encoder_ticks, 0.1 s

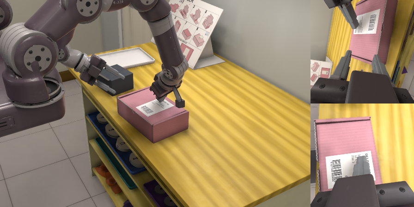R joints -4 54 25 81 -100 -36 13, 512 -30 97, 14 58 -80, 98 6 21, 0. L joints -11 27 62 110 -14 -72 -77, 394 73 140, 71 -38 -59, -64 -2 -76, 50. Torso joints 787. Base. Camera -101 -976 737, 46 73 -51, 85 -53 -1
2004,2667,2327,2966,905,1643,2201,0,1927,2350,2758,3302,1884,1225,1171,50,787,0,0,2048

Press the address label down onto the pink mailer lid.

2002,2641,2366,2990,954,1649,2142,0,1926,2349,2759,3302,1885,1223,1170,50,787,0,0,2048
